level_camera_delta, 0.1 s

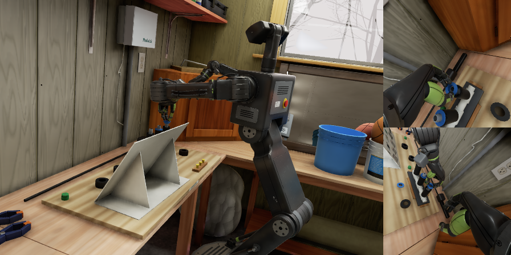R 44 254 1806, -1 100 0, -95 -1 -32, 35, tips 15 22 124, 24 72 126, 6 72 126, -10 40 66, -22 39 60. L -91 371 1667, 0 100 0, 64 0 -77, 19, tips 15 -30 124, 24 -64 125, 6 -64 125, -10 -41 66, -21 -39 59. Base. Camera 584, 3 24 97, 99 -12 0

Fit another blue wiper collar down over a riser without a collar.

R500500500500500500499t500500500m500500500r500500500l501501499 L500500500500500500497t499500500i500502500m500501500r500500501l500500500 B500500500
